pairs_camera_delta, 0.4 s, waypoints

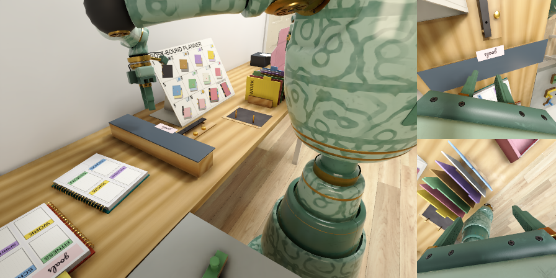R 398 -377 1028, 1 85 53, 91 -24 35, 110. L -192 -109 755, 13 94 33, 48 23 -84, 38. Base. Camera 1232, -1 -85 -53

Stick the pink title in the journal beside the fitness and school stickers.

R: position x=+0 y=+0 z=+0 | L: position x=+32 y=+26 z=+38 rotation rx=-0.1 ry=-17.8 rz=-11.9 | base forward=+0 left=+0 turn_left=+0.0
